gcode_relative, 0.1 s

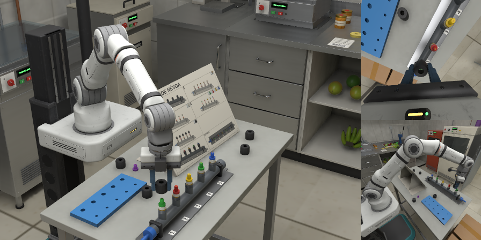R 613 -331 148, -1 1 -100, 83 55 0, 34. Camera 1303 -1326 987, -47 75 -46, 85 53 -1

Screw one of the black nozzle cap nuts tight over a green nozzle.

G91 G1 X3.7 Y-4.7 Z-6.5 A0.2 B0.4 C2.5 S24.6
